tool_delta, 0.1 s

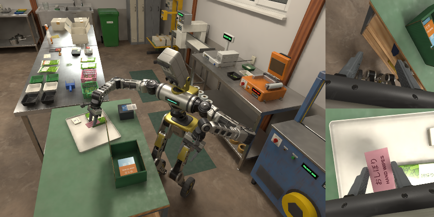R -447 932 1103, -24 95 -20, -68 -2 74, 49. L 173 861 770, -38 91 -18, -82 -24 51, 72. Base. Camera 1880, 3 58 81, 100 -5 0

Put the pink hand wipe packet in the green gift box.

R476453471505498485497 L500500500 B500500500
